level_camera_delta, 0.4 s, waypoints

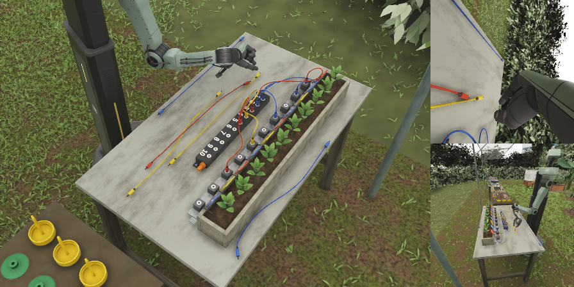R 181 1365 1583, 74 67 10, -14 1 99, 6, tips 19 38 148, 21 75 150, 8 52 90, -13 48 80. Base. Camera 2270, 0 77 63, 100 0 0

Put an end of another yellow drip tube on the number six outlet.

R505541510501464501499t500500500i500500500m500500499r500500500 B500500500
